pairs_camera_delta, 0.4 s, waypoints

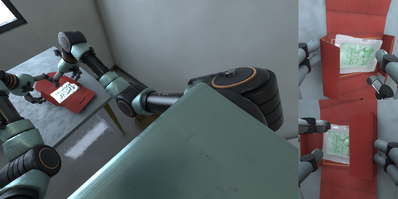R -411 -92 624, -54 53 65, 41 -51 76, 76, tips 0 -47 146, 12 46 147, -12 47 147. L -489 -45 599, 3 11 99, 46 -88 8, 82, tips 0 50 146, 12 -49 147, -12 -50 147. Base. Camera 1336, 0 -50 -87

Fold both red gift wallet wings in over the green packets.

R: position x=-9 y=+11 z=-11 rotation rx=-3.9 ry=-0.6 rz=-0.8 grip=-1 thumb thumb_x=+0 thumb_y=+0 thumb_z=+0 index index_x=+0 index_y=-1 index_z=+0 middle middle_x=+0 middle_y=-2 middle_z=+0 | L: position x=+3 y=-3 z=-1 rotation rx=-0.1 ry=-0.3 rz=-0.7 grip=-1 thumb thumb_x=+0 thumb_y=-1 thumb_z=+0 index index_x=+0 index_y=+0 index_z=+0 middle middle_x=+0 middle_y=+1 middle_z=+0
